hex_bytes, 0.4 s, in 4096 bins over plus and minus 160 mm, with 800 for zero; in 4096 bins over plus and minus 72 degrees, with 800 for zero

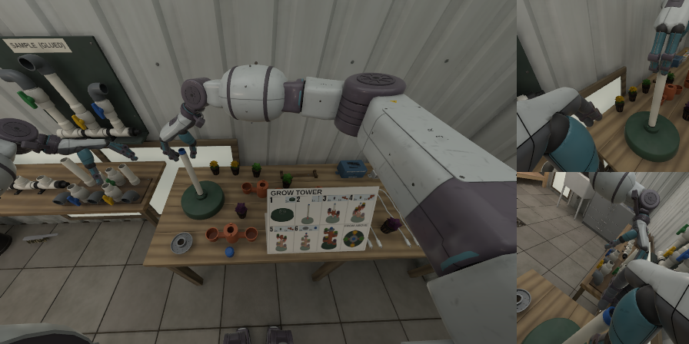R -286 453 483, 0 100 1, -99 0 -13, 40, tips 22 27 153, 29 88 155, 6 88 154. L -560 503 460, 38 90 -20, -47 0 -88, 119, tips 22 14 152, 30 -130 154, 6 -130 154. Base. Camera 786, 0 75 66, 100 0 0

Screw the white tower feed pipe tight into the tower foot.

7FA7F78058027FC405A8A800800800800800800800800800800800800800800800000800800800800800800800800800800800800
